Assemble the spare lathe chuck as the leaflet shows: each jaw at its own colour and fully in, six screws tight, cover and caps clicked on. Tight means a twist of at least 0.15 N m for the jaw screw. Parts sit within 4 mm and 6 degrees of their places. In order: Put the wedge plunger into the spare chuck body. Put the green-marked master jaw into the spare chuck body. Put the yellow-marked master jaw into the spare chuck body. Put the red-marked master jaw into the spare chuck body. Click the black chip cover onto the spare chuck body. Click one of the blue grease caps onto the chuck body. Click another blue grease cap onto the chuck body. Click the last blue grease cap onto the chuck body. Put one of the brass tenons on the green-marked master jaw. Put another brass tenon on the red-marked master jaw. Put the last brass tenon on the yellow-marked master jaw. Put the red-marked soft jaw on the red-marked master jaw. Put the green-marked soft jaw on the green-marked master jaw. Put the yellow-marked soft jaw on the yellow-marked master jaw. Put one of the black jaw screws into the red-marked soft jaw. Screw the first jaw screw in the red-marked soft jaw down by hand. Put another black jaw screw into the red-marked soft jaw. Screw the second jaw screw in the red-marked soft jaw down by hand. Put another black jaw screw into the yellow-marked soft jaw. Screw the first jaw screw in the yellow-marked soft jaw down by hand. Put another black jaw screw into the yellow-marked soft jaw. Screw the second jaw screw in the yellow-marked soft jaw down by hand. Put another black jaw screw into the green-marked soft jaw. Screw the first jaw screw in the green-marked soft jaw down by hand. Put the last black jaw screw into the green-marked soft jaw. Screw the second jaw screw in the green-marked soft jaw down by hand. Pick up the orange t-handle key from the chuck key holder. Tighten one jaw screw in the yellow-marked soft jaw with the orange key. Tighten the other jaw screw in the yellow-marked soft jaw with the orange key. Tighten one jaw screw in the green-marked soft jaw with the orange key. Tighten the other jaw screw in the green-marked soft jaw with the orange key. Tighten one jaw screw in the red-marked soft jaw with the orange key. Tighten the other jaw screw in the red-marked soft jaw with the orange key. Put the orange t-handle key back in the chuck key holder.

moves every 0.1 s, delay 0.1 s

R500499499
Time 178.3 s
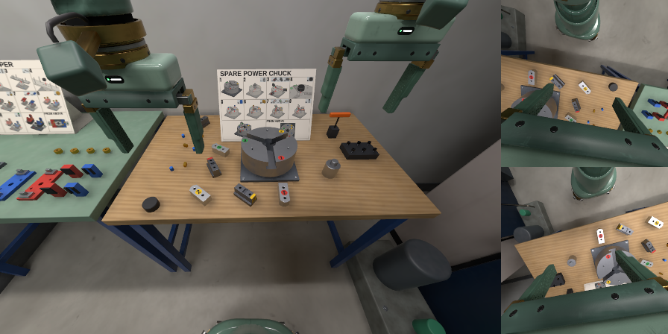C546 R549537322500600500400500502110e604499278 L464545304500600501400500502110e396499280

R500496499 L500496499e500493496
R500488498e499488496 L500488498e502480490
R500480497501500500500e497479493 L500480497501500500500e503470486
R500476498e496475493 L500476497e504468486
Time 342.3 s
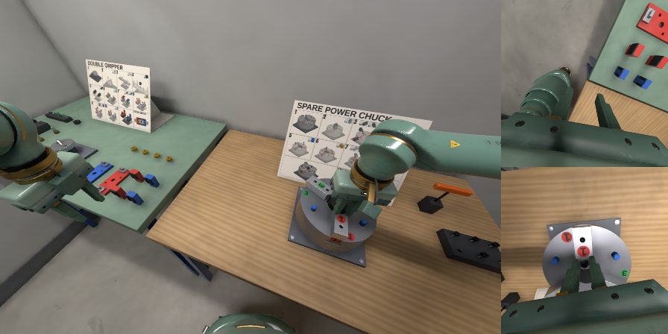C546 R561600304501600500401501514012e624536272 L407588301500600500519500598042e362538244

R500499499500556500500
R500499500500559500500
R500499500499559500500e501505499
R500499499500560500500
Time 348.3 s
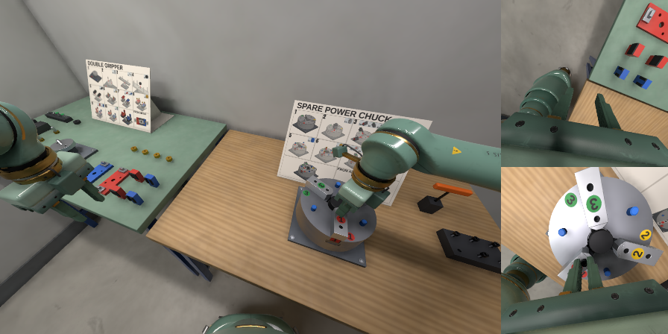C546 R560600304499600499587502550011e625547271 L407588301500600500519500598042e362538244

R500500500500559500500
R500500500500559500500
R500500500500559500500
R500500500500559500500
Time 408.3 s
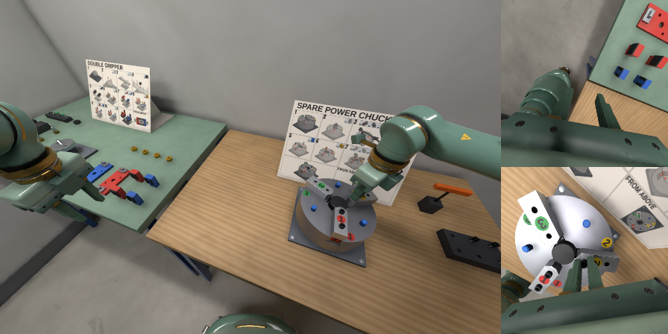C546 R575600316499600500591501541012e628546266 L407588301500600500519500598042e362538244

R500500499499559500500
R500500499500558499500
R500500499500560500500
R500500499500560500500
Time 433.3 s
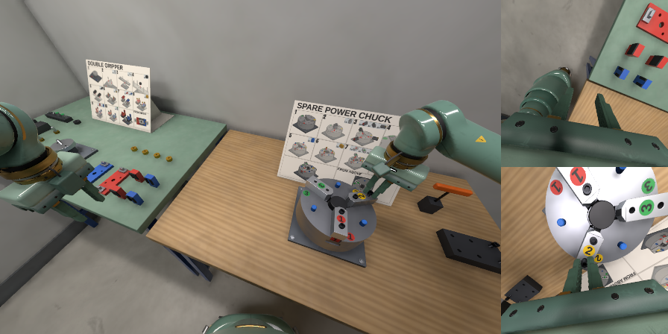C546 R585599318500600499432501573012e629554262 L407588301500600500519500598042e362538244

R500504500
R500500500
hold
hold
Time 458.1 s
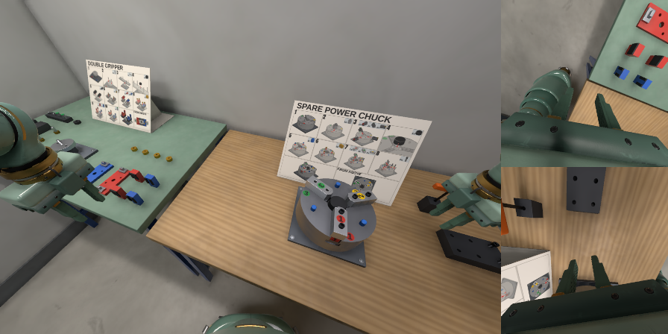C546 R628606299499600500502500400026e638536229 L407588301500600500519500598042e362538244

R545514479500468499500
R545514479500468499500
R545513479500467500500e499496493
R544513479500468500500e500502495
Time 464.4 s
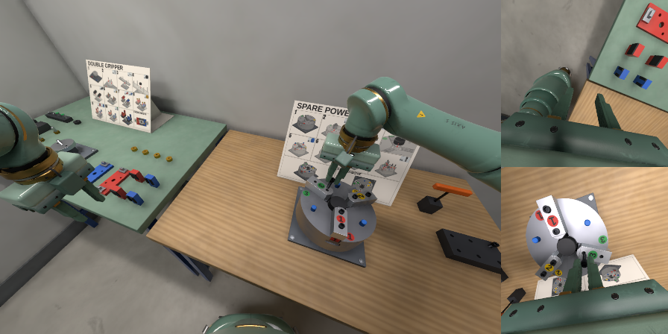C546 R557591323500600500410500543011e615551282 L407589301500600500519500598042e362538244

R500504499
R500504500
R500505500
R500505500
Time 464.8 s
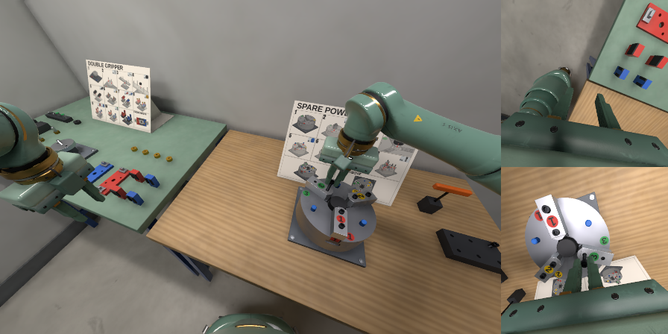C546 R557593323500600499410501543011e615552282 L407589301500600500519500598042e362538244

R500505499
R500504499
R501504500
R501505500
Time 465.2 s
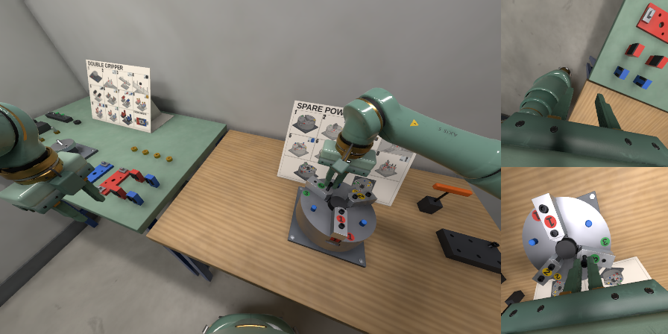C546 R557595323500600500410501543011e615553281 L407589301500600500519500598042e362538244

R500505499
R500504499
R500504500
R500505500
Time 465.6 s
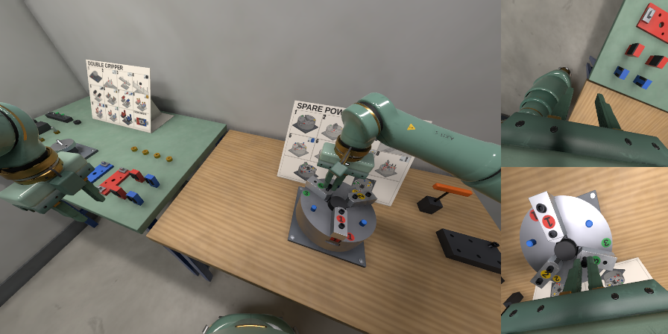C546 R558598323500600499410501543011e615554281 L407589301500600500519500598042e362538244

R500505500
R500504499
R500504499
R500504500
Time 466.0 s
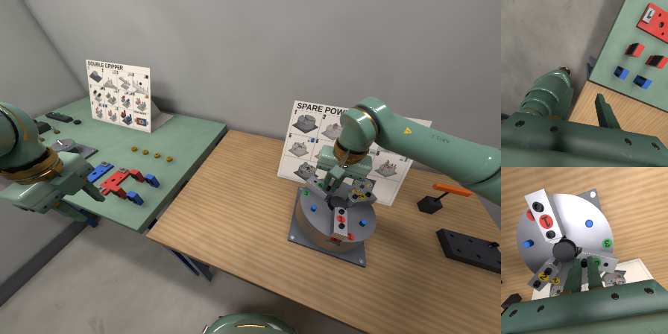C546 R558600323501600500410501543011e615555281 L407589301500600500519500598042e362538244

R500504500
R500500500
hold
hold
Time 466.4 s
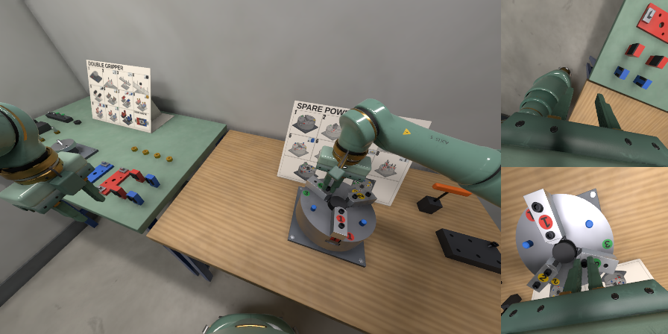C546 R558600323501600500410501543011e615555281 L407589301500600500519500598042e362538244

hold
hold
hold
R500500500500525500500
R500500500500550500500
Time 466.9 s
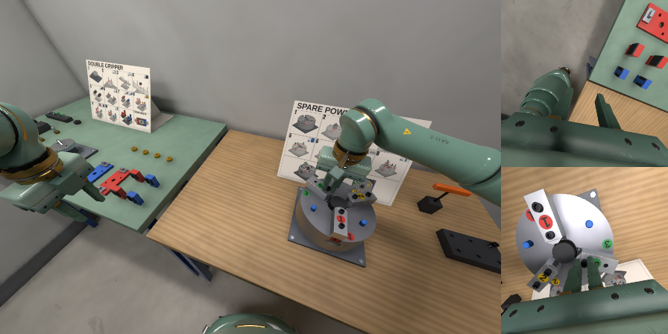C546 R558600323500600499410501543011e615555281 L407589301500600500519500598042e362538244

R500500500500558501500
R500500500500558501500e500504499
R500500500500559500500e500499500
R500500500500560500500
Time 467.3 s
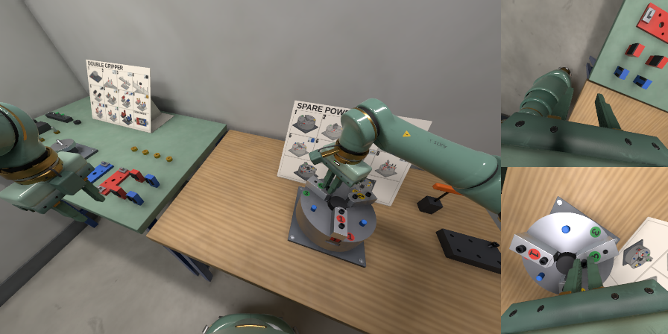C546 R557600323499600499468500595011e615558280 L407588301500600500519500598042e362538244

R500500500500560500500e500502499
R500500500500560500500e501497500
R500500500500560500500
R500500500500560500500e500501500
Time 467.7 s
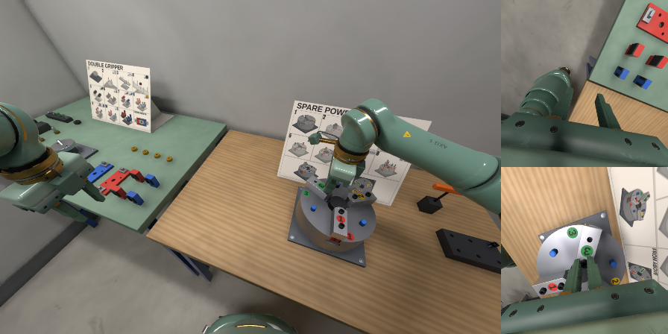C546 R557600323499600500555501584011e615559280 L407589301500600500519500598042e362538244

R500500500500559500500e501497500
R500500500500559500500e500498500
R500500500500559500500e500499500
R500500500500560500500e500499501
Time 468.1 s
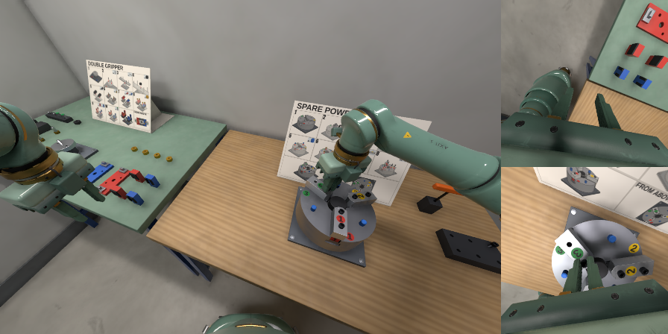C546 R558600323499600501600501510011e615559280 L407589301500600500519500598042e362538244

R500500499500560500500e499501501
R500500499500560500500e500501500
R500500499500559500500e499499501
R500500499500560500500e500498501
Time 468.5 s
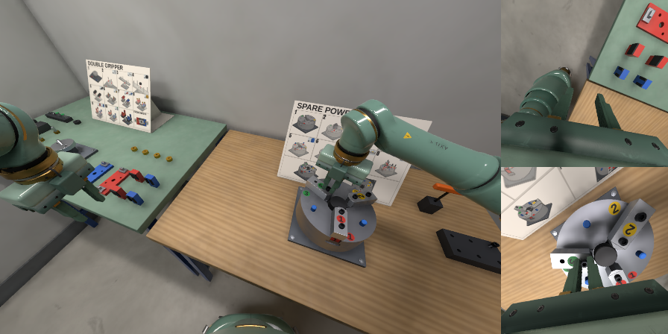C546 R558600323500600501570501428011e615559280 L407589301500600500519500598042e362538244

R500500499500559500500e499499501
R500500499500559500500e499500501
R500500499500559500500e499501500
R500500499500555500500
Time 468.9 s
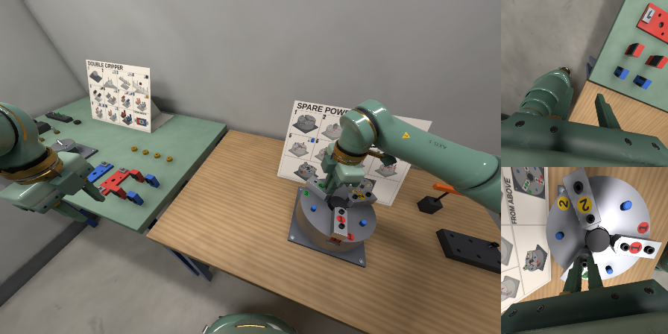C546 R558600323501600501487501401011e615558280 L407589301500600500519500598042e362538244

R500500499500534500500
R500500499500512500500
hold
hold
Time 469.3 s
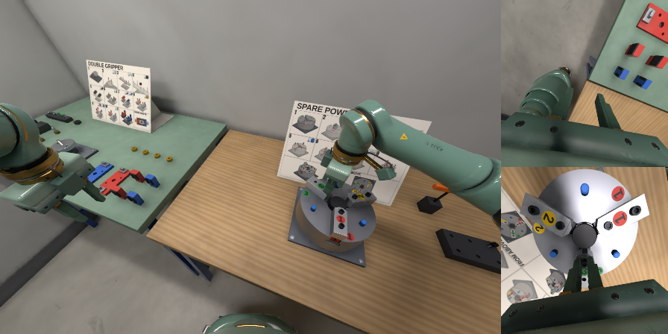C546 R558601323501600500439501421011e614560280 L407589301500600500519500598042e362538244

R500500499500475500514
R500500499500450500509
R500499500500442500500
R500499500500440500500
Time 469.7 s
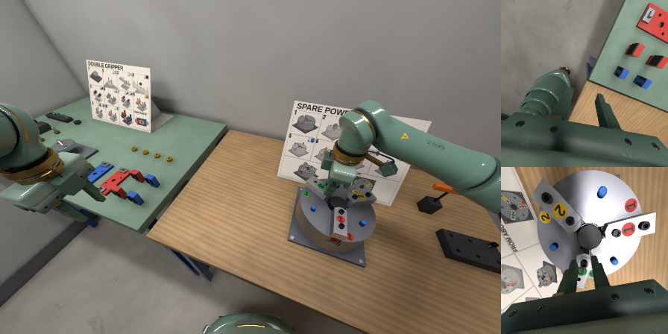C546 R558601323501600500471501404020e615558280 L407589301500600500519500598042e362538244

R500499500500440500500
R500500500500441500500
R500500500500442500500
R500499500500440500500
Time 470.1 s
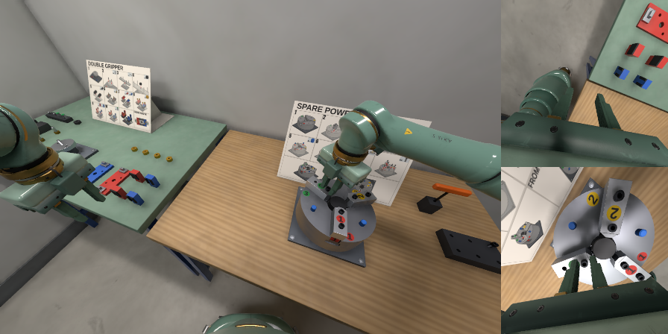C546 R558601323501600501556500417020e616552281 L407589301500600500519500598042e362538244

R500499500500440501500
R500499499500441501500
R500499499500441500500
R500499500500441500500
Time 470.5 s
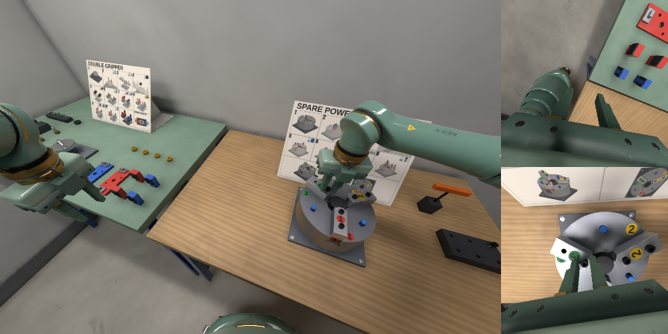C546 R558601323499600501600501493020e617547281 L407589301500600500519500598042e362538244

R500500500500442500500
R500500500500441500500
R500499499500441500500
R500499499500440500500
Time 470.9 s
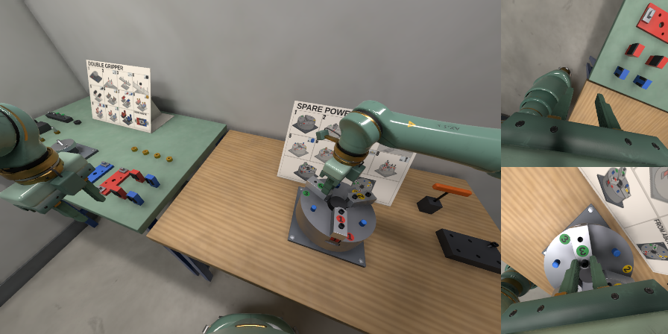C546 R557601323499600500568500573020e617542281 L407589301500600500519500598042e362538244

R500499500500441501500
R500500500500442501500
R500500500500441500500
R500499500500441500500
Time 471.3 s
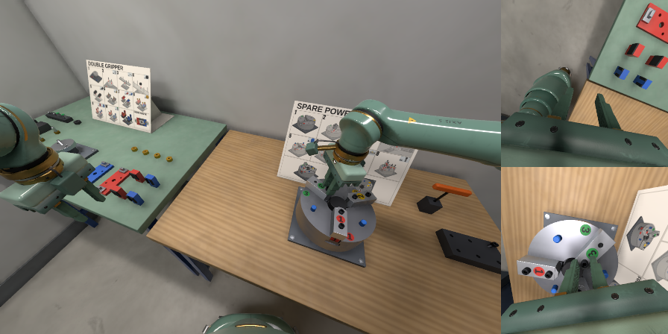C546 R558601323499600499485500599020e617538282 L407589301500600500519500598042e362538244

R500499499500440500500
R501500499500448500479
R501500500500490500500
R500499500500536500500
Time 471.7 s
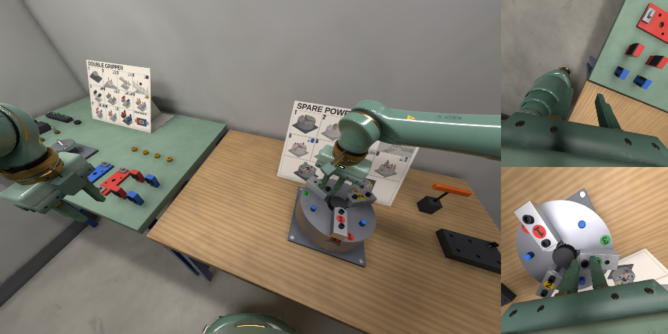C546 R558601323500600499416500554012e616534282 L407589301500600500519500598042e362538244

R500499500500556500500
R500499500500559500500
R500499500500559500500
R500499500500560500500
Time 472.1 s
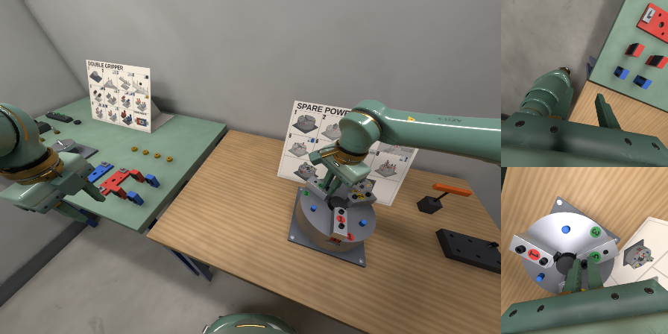C546 R558601323499600499469500595012e617537282 L407589301500600500519500598042e362538244

R500499500500559500500
R500499500500559500500
R500499499500560500500
R500499499500559500500
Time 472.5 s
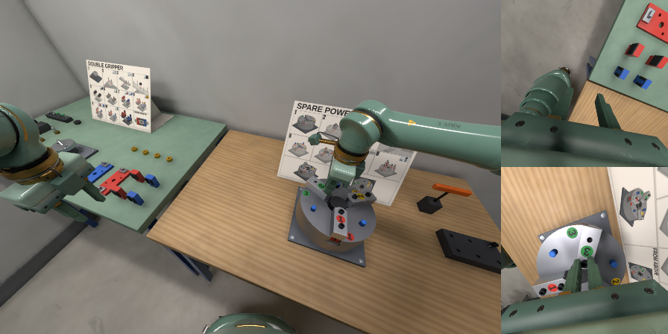C546 R558601323499600500555501583012e617541281 L407589301500600500519500598042e362538244

R500499500500560500500
R500499500500559500500
R500499500500559500500
R500499500500559500500
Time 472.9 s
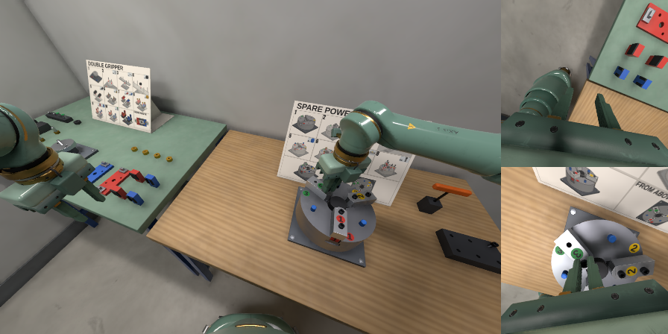C546 R558601323499600501600501509012e617546281 L407589301500600500519500598042e362538244

R500499499500560500500
R500499499500560500500
R500499499500559500500
R499499500500559500500
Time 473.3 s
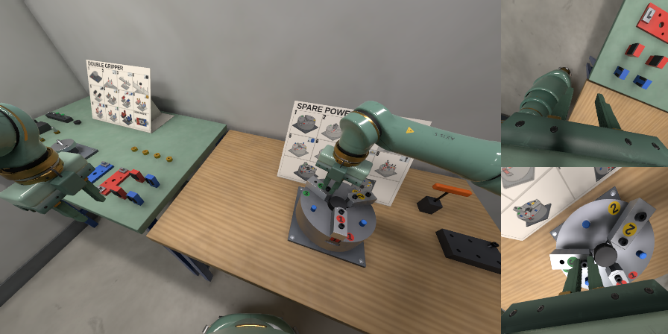C546 R558601323500600501569501428012e617551280 L407589301500600500519500598042e362538244

R499499500500558500500
R500499500500559500500
R500499500500560500500
R500499499500555500500
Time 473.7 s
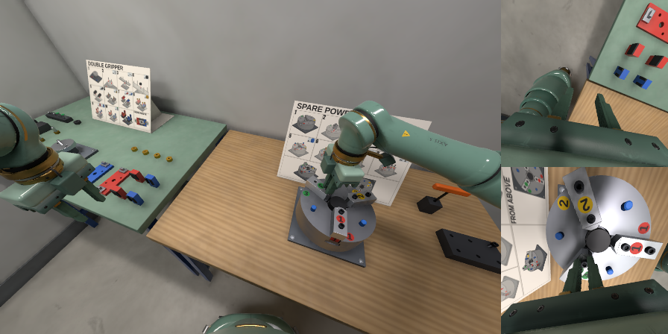C546 R558601323501600500487500401012e615556281 L407589301500600500519500598042e362538244

R500499499500534500500
R500499500500512500500
hold
hold
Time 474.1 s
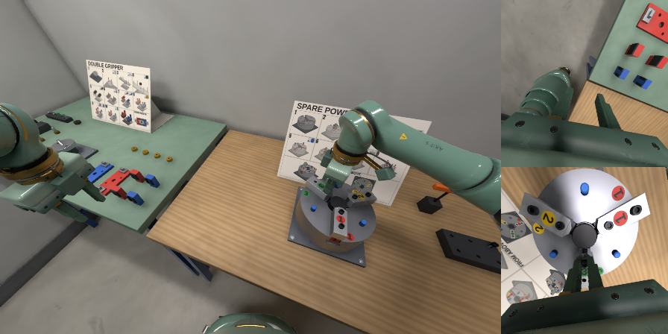C546 R558601323501600500439500421012e614560280 L407589301500600500519500598042e362538244

R500499500500475500514
R500499500500450500508
R500499499500442500500
R500499499500441500500
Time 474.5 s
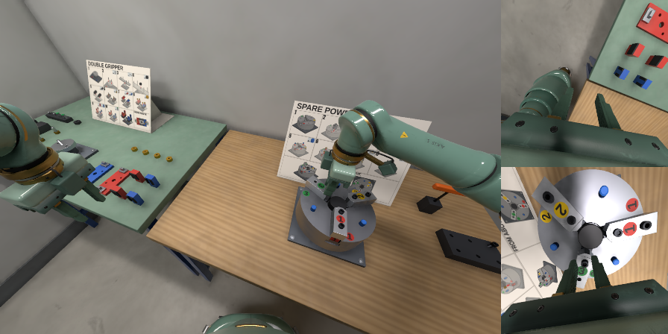C546 R558601323501600500471500404026e615557281 L407589301500600500519500598042e362538244

R500499499500441500500
R500500500500441501500
R500500500500440501500
R500499499500440500500
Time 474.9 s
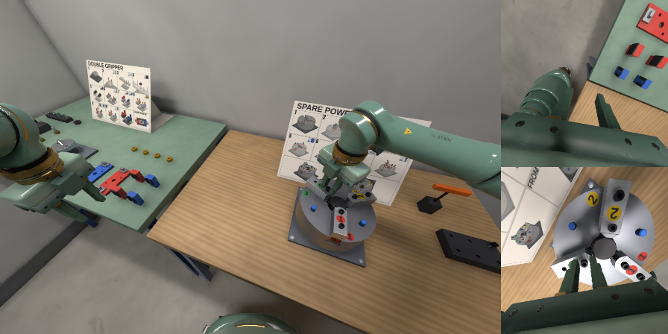C546 R558601323500600501556501417020e616551281 L407589301500600500519500598042e362538244

R500499499500441500500
R500499499500441500500
R500499500500441500500
R500499500500440500500
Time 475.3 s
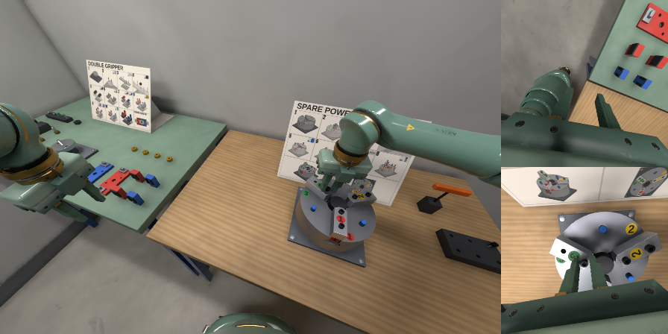C546 R558601323500600501600500492020e617546281 L407589301500600500519500598042e362538244

R500500499500441501500
R500500499500441501500
R500499499500441500500
R500499500500441500500
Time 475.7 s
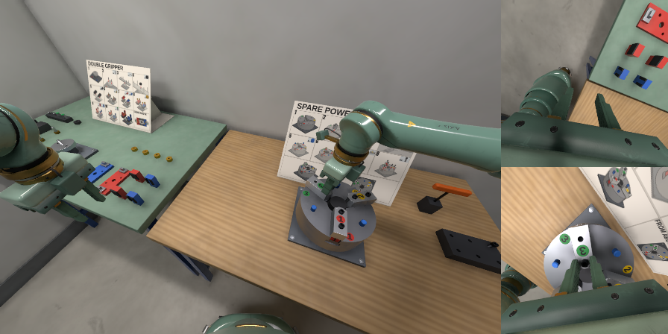C546 R558601323499600500568501573020e617542281 L407589301500600500519500598042e362538244

R500499500500440500500
R500499499500440500500
R500500499500441500500
R500500500500441500500
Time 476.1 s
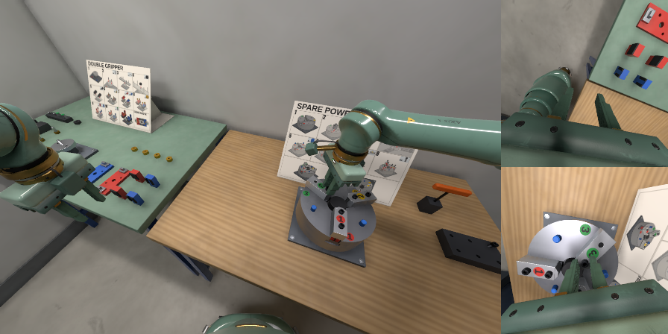C546 R558601323500600499485500599020e617537282 L407589301500600500519500598042e362538244

R501499500500441500500
R500499499500448501480
R500499499500490500500
R500499500500535500500
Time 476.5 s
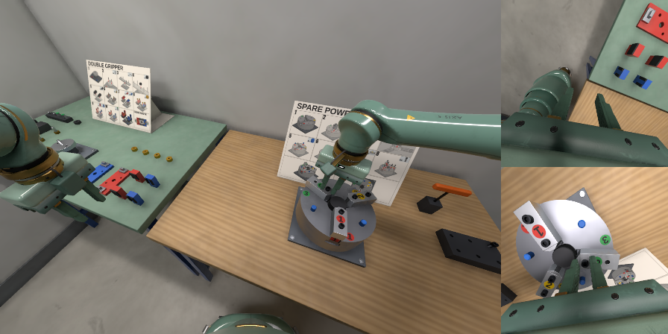C546 R558601323500600499416500554015e616534282 L407589301500600500519500598042e362538244

R500499500500556500500
R501499500500560500500
R501499500500559500500
R501499499500559500500
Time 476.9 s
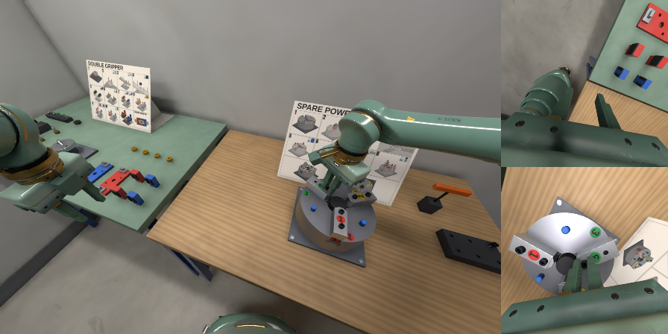C546 R557601323499600499469500595011e617537282 L407589301500600500519500598042e362538244

R500499499500559500500
R500499499500560500500
R500499499500559500500
R500499499500559500500
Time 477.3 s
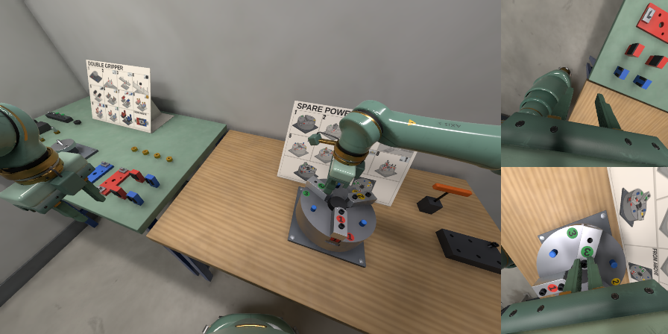C546 R557601323499600500555500584011e617541281 L407589301500600500519500598042e362538244

R500499499499560500500
R500499499499560500500
R500499499500560500500
R500499499500558500500
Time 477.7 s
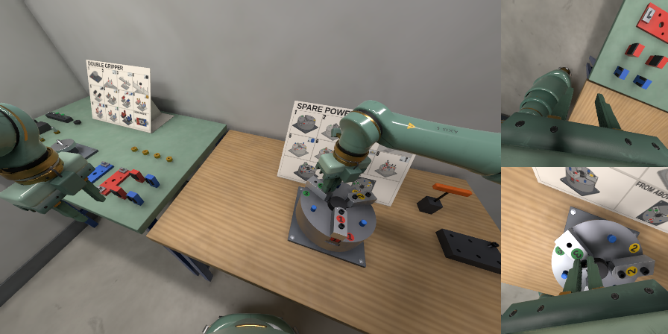C546 R558601323499600501600501509011e617546281 L407589301500600500519500598042e362538244

R500499499500559500500
R500499499500560500500
R500499499500559500500
R499499500500559500500
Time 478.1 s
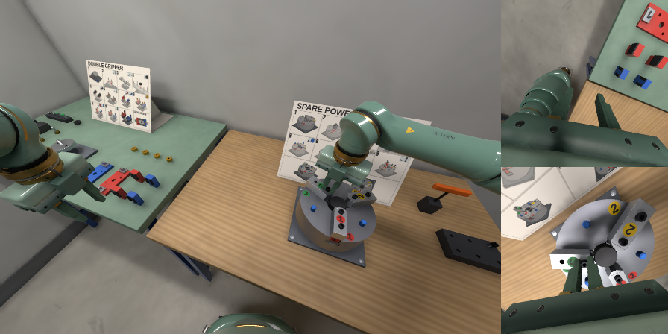C546 R558601323500600501569501428011e617551280 L407589301500600500519500598042e362538244

R499499500500559500500
R500499499500559500500
R500499499500559500500
R500499500500555500500
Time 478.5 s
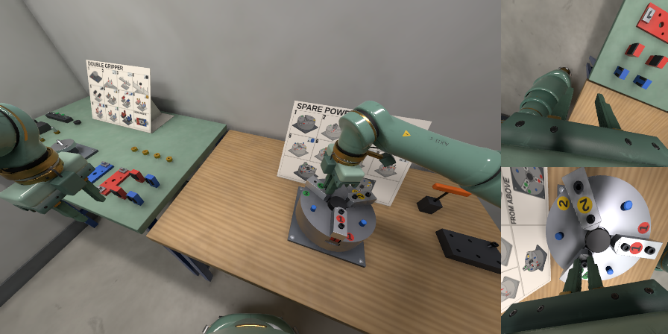C546 R558601323501600501487501401011e615556280 L407589301500600500519500598042e362538244

R500499500500534500500
R500499500500512500500
hold
hold
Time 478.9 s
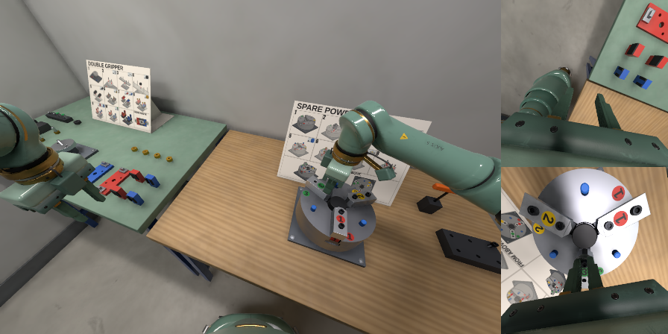C546 R558601323501600500438501421011e614560280 L407589301500600500519500598042e362538244

R500499500500475500514
R500499500500450500509
R500499500500441500500
R499500499500441500500
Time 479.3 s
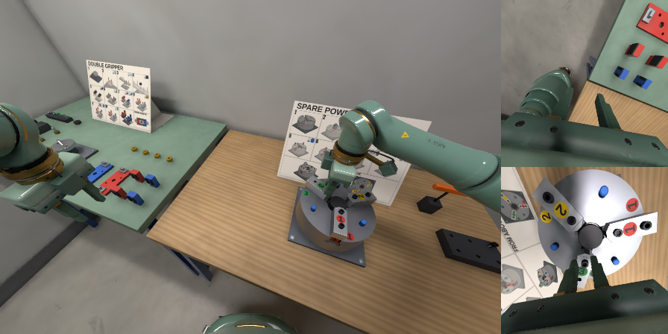C546 R558601323501600500471501404020e615557281 L407589301500600500519500598042e362538244

R500500499500441500500
R500499499500440500500
R500499500500441500500
R500499500500441500500
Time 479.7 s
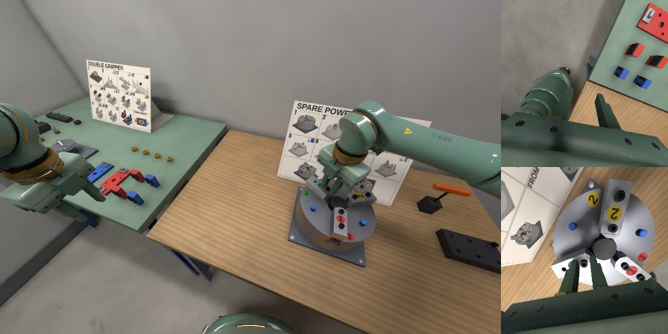C546 R558601323501600501557501418020e616551281 L407589301500600500519500598042e362538244

R500499499500441500500
R500499499500441500500
R500499499500441500500
R500500500500441500500
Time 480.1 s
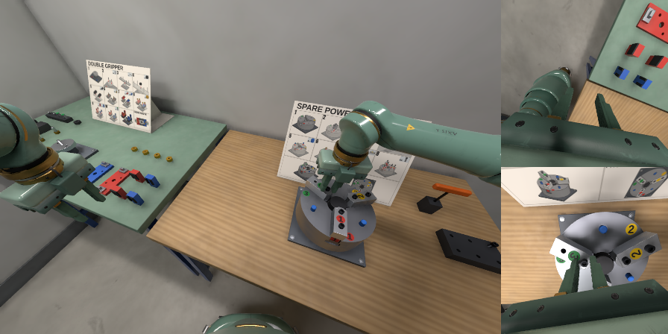C546 R558601323500600501600500493020e617546281 L407589301500600500519500598042e362538244

R500500500500441501500
R500499500499440501500
R500499499500441500500
R500499499500441500500
